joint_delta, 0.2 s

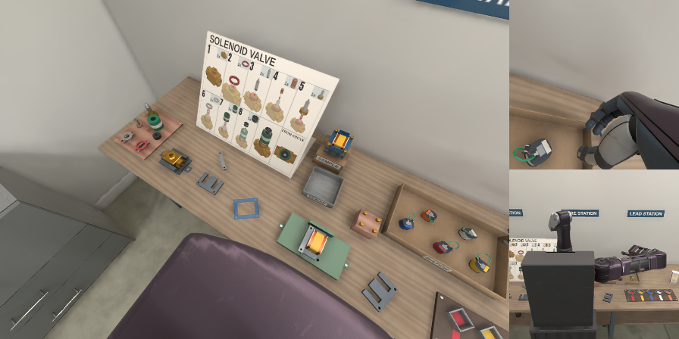R joints 90 77 -110 96 53 -50 69, 498 -437 768, 0 4 -100, 85 -52 -2, 23, tips 13 21 105, 19 57 106, 5 57 105, -8 33 55, -17 32 50. Torso joints 535. Base. Camera 106 32 1239, 42 26 -87, 53 -85 0

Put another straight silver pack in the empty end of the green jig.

R532399436353517420672499t500501500i500499500m500500500r500501500l499500500 T497 B500500500
